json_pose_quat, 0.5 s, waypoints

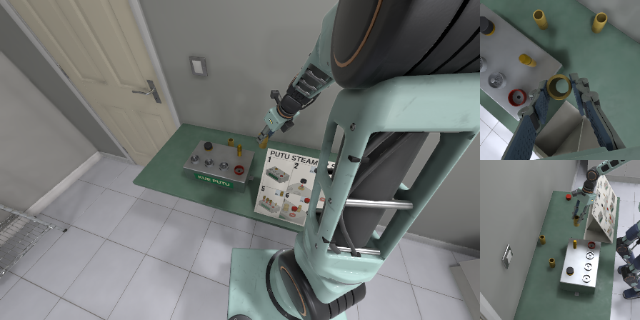R 518 54 245, 32 24 -92, 61 -79 0, 35. Camera -3 138 704, 65 3 -76, 4 -100 0
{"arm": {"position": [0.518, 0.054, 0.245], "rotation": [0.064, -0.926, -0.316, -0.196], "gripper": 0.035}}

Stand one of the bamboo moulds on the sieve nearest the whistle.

{"arm": {"position": [0.466, 0.208, 0.221], "rotation": [0.067, -0.926, -0.317, -0.196], "gripper": 0.027}}
